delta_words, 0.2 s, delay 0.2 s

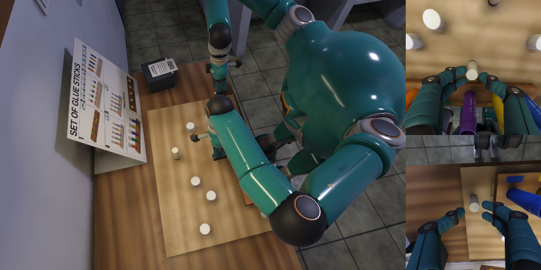R 48 683 589, 1 100 -1, 24 -1 -97, 31, tips 0 -24 145, 12 23 146, -12 24 147. L 35 699 335, 0 100 0, -23 0 97, 23, tips 0 20 146, 12 -20 147, -12 -20 147. Base. Camera 780, -1 87 49, 100 1 0

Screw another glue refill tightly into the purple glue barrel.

R open 1t500499500i500500500m500500500 L down 3 tipaway 0 close 22t500495499i500505500m500506499
